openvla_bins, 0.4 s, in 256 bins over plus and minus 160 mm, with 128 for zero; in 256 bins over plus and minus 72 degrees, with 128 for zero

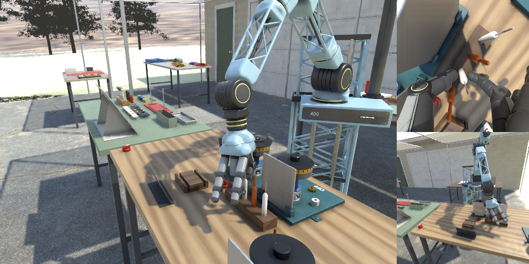R 139 163 809, 14 98 15, -55 21 -81, 18, tips 0 -23 175, 30 124 157, 0 18 177, -30 121 160. Base. Camera 1362, -3 -94 -33

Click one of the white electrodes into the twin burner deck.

128 129 128 128 128 128 0 128 134 126 128 128 128 128 118 125 128 127 128 128 128 128
